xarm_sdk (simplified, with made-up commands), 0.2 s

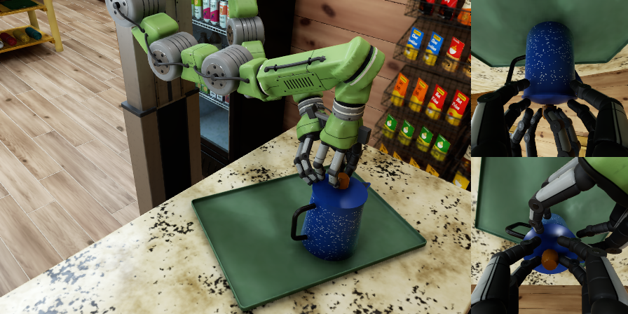R 670 -144 197, 1 -1 -100, 1 100 -1, 24, tips 19 -20 147, 18 20 147, -18 22 147, -18 -21 147. L 643 -117 165, 65 -39 -66, 52 85 1, 63, tips 18 40 146, 18 -39 146, -18 -40 147, -18 39 147. Base. Camera 962 -796 730, -54 60 -59, 74 68 2
right.set_servo_cartesian([670.0, -144.4, 197.1, -179.7, 0.4, 179.4])
right.set_gripper_position(164)
right.move_thumb(18.7, -20.1, 146.5)
right.move_index(18.4, 20.2, 146.8)
right.move_middle(-18.4, 22.5, 147.3)
right.move_ring(-18.4, -20.9, 146.7)
left.set_servo_cartesian([643.4, -117.4, 165.1, 179.4, 49.0, 148.3])
left.set_gripper_position(425)
left.move_thumb(18.4, 39.6, 146.5)
left.move_index(18.4, -39.4, 146.4)
left.move_middle(-18.4, -40.0, 146.9)
left.move_ring(-18.4, 39.5, 146.8)
base.move(0.0, 0.0, 0.0)

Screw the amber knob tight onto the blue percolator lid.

right.set_servo_cartesian([671.7, -135.9, 195.2, -180.0, 0.0, 151.9])
right.set_gripper_position(167)
right.move_thumb(18.7, -20.3, 146.6)
right.move_index(18.4, 20.5, 146.9)
right.move_middle(-18.4, 17.0, 145.3)
right.move_ring(-18.4, -14.0, 145.0)
left.set_servo_cartesian([643.4, -117.6, 157.0, 180.1, 48.0, 148.8])
left.set_gripper_position(426)
left.move_thumb(18.4, 39.8, 146.5)
left.move_index(18.4, -40.0, 146.0)
left.move_middle(-18.4, -41.4, 146.7)
left.move_ring(-18.4, 42.3, 147.7)
base.move(-0.1, 0.0, 0.0)
